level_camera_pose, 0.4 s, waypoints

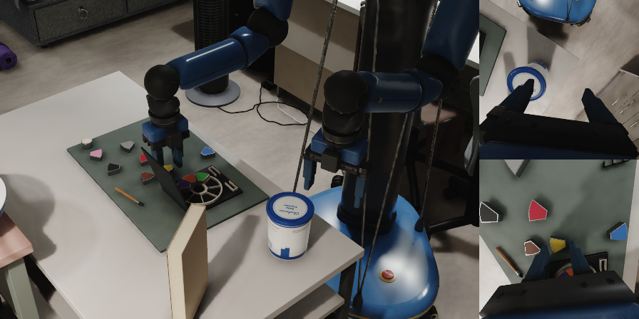R -161 966 1236, 0 100 0, 82 -1 57, 39. L 187 837 991, 0 100 0, 87 0 -50, 94. Base. Camera 1004, 0 61 79, 100 -1 0
R460742559500600500582499557039 L547709498500600500587500450094 B500500500

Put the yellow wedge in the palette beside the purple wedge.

R460744559500600500582500557024
